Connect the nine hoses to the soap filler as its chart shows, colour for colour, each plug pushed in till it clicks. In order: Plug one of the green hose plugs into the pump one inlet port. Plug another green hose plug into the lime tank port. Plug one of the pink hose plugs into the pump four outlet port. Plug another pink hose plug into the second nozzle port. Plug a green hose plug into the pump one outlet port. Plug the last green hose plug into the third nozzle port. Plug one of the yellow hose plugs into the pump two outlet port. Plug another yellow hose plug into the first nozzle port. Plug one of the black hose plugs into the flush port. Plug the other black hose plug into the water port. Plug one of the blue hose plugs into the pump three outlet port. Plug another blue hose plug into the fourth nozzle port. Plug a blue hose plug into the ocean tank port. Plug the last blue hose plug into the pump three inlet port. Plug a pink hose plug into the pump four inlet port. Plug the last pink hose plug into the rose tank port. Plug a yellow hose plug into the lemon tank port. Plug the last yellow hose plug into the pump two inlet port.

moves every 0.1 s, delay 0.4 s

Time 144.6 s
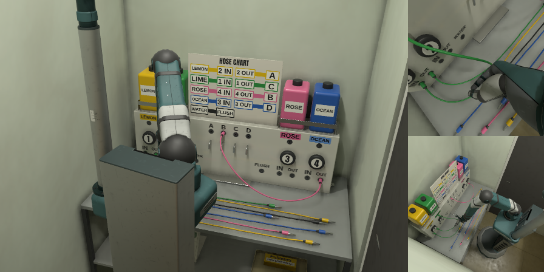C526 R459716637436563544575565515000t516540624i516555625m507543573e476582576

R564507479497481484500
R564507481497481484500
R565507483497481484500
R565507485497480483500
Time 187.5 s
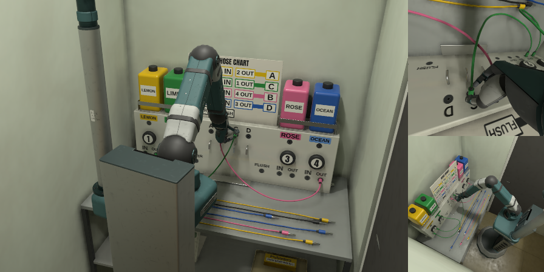C526 R538692658566533567443581516016t515525625i515569625m507543573e503577570

R496492490500501502500t500505500i500495500
R490484479500503503500
R482480471500506507500t500505500i500495500
R475483469500509510500t500504500i501495500
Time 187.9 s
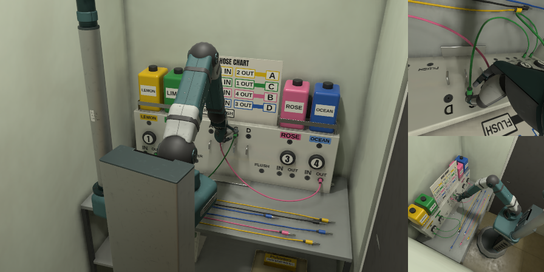C526 R537691656566533567443581516015t515526624i515568625m507543574e503576570

R470492473500512514500t500504500i501495500
R466501478500514516500t500504500i501495500
R461510483500516519500t499505500i500496500
R457516486500518520500t500503499i500496499
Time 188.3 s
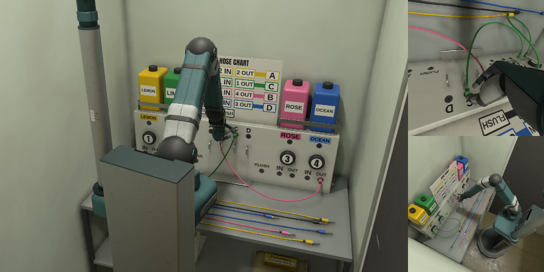C526 R532685647568538563439577520007t515531624i515563625m507543574e499567562

R454521489500520522500t501514495i502486495m500500498
R453524491500521522500t501505498i501495498m500500499
R452526493500521522500t501511496i502490496m500500497
R452528494500521521500t500503499i500498499m500500497
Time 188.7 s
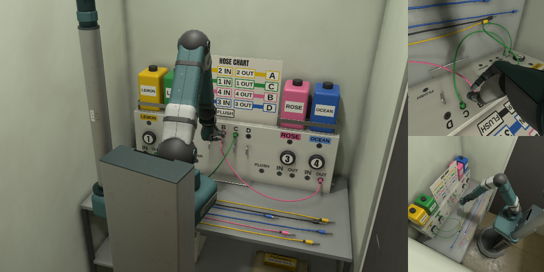C526 R518687638568554549428561534000t515536625i516557626m507543574e493564559

R453528495501522521500t500499501i500501501m500500497
R453530495501522521500i500502501m500500497
R454531495501522521500m500500497
R455532496502522521500t500499501i499502501m500500504
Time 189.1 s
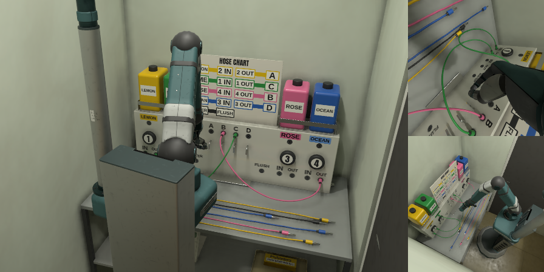C526 R500697633561574529426538555000t516541623i517552624m507543572e487568564

R457532496503522522500t500498501i499502501m500500502
R460532496503522522500m500500502
R465532498503521522500m500500502
R471533499503521521500
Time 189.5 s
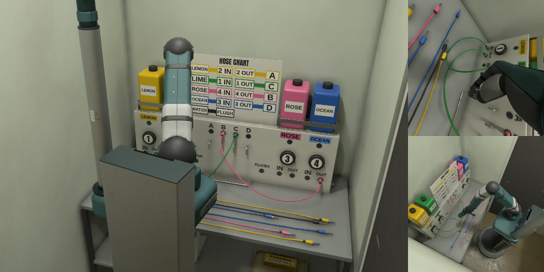C526 R481710630543589513439518577000t516539624i517554625m507543569e480576572

R478533500502521520500
R485531502501521519500m500500501
R492529503500520518500
R497526504499519516500
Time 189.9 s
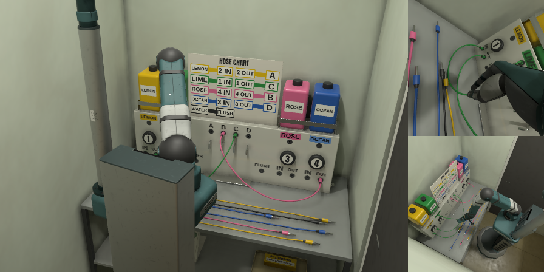C526 R465724628517598507463500593000t515538625i516556626m507543572e473588580

R502524505498518514500
R505522505498517513500
R506519504498516512500
R506515503498514510500
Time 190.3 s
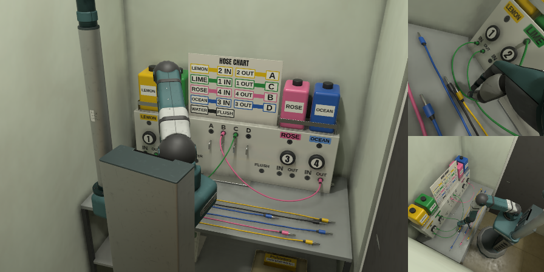C526 R459737629493600506492494600000t515538625i516556626m507543574e471601586

R504509502499509507500
hold
hold
hold
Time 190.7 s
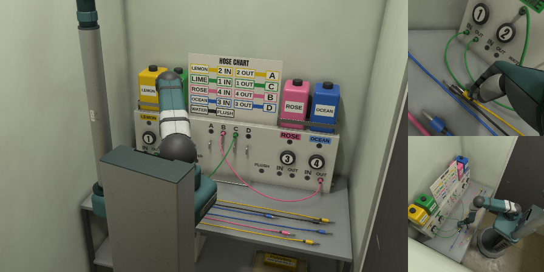C526 R460745631476597506517498599000t515538625i516556626m507543574e473609589

R501500500
hold
hold
R501500500499500500500
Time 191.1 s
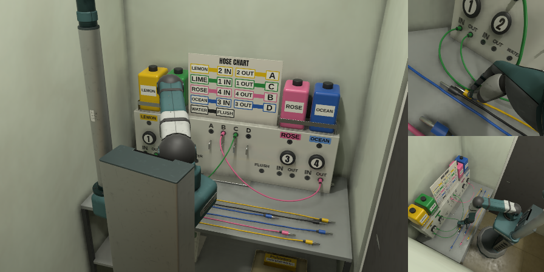C526 R461747632473596507523500597000t515538625i516556626m507543574e473610589

hold
R500500500500500500500
hold
R502500499t500495500i500505500
R511500498500501499500
R522501496499502498500
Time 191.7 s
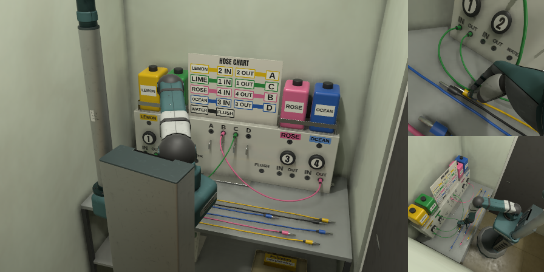C526 R461747632473596506523500597000t515538625i516556626m507543574e473610589

R535502493499503496500i499502500
R542504492499504496500
R531508494499503497500
R514512497
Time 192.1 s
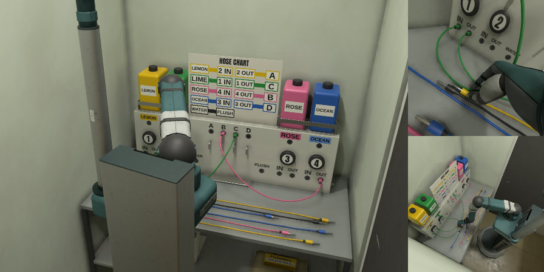C526 R465747631474596506524500597003t515533625i516560626m507543574e476610589

R503514499
R501513499m499501500
R501509497
hold
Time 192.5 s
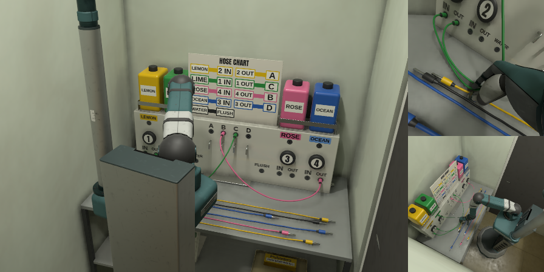C526 R477750629479598506527500596004t515533625i515561626m506543574e483611590

Rt499500500
Rm501499500
hold
R499506496t499505500i501495500
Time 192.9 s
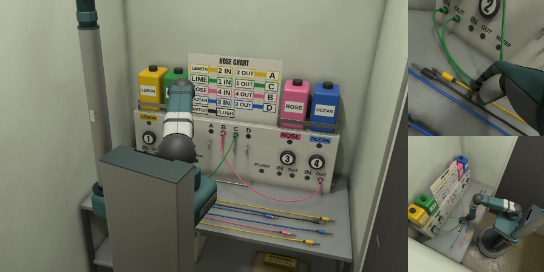C526 R477752630480598506527499596005t516533624i515561625m505544574e484614591

R499507494
R499508493t499506500i500499500
Rt499506499i500500499
R498507494t500505500
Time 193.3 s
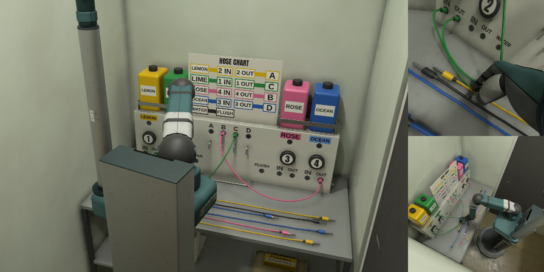C526 R477752630480598506527499596004t516533625i515561626m506544575e484614591

Rt500505500
Rt500504500i499500500
Rt500505500
hold
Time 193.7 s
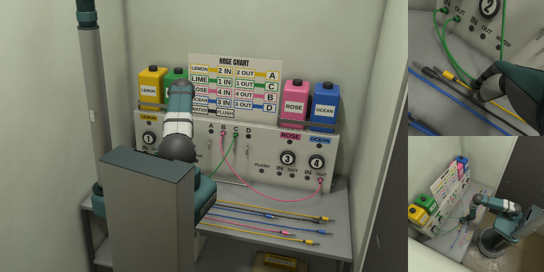C526 R477752629480598507526499596000t515540624i516562625m506544575e484614591

R503506494499502501500t500502500i500499500
R510504492499502500500t501504498i501494499m500500498
R519503490498502499500t501511496i502487497m500500497
R527502489498503498500t501515494i503483495
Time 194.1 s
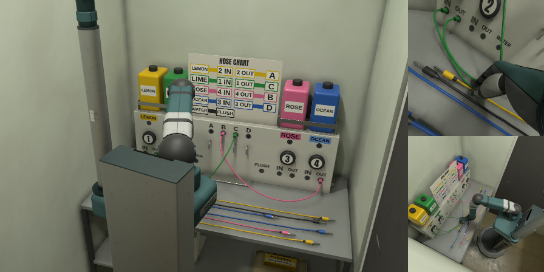C526 R477752629480598507526499596000t515545625i515562625m506544575e484614591

R533503486498504497500i503483494m501500497
R536505482498504497500m501500497
R539508479497505497500
R543510475495506498500m501500497
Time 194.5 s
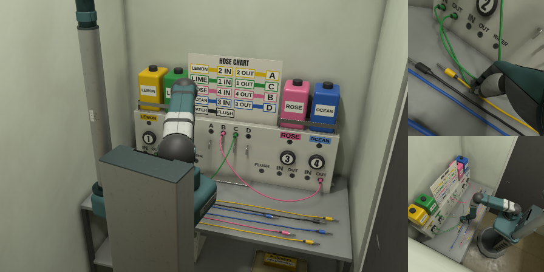C526 R483751629484598507527498596000t516552622i516561626m505545573e488613590

R498500498500500502500t500503499i499474492 B500500500
Rm502500497
R506502492m501500497
Rm501500497
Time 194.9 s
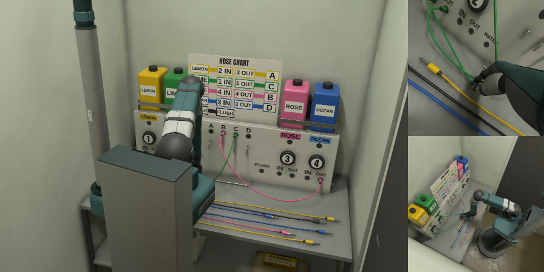C526 R494749630493599507526495597000t517559619i521573628m504547573e495611589

R512504492t502506498i502478493m500500497
hold
Rt501500500i501480494m501499499
R509503492t500486503i499490496m501497502
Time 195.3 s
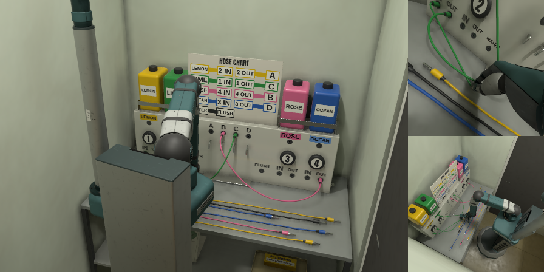C526 R490748631490599510524493597000t515557621i518565627m506548570e492610589

R509502492t500477503i498500498m501496505
R506502492t499474502i497503498
R505499492t499480501i496499498m501497504
R506493493i496494498
